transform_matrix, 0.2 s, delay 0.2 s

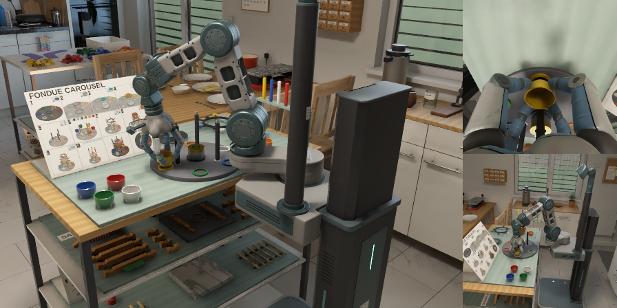R 454 242 76, -2 -19 -98, 69 -71 12, 51, tips 0 -35 157, 35 0 157, 0 35 158, -35 0 157. Base. Camera -762 990 673, 70 -60 -39, -65 -76 1
matrix: 0.719 0.694 -0.015 0.454 0.680 -0.709 -0.185 0.242 -0.140 0.123 -0.983 0.076; gripper: 0.051; thumb: 0.000 -0.035 0.157; index: 0.035 0.000 0.157; middle: 0.000 0.035 0.158; ring: -0.035 0.000 0.157
base: 0.000 0.000 0.000

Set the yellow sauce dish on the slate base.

matrix: 0.722 0.692 -0.010 0.455 0.681 -0.712 -0.169 0.243 -0.124 0.115 -0.986 0.072; gripper: 0.036; thumb: 0.000 -0.024 0.153; index: 0.017 0.000 0.150; middle: 0.000 0.017 0.151; ring: -0.017 0.000 0.151
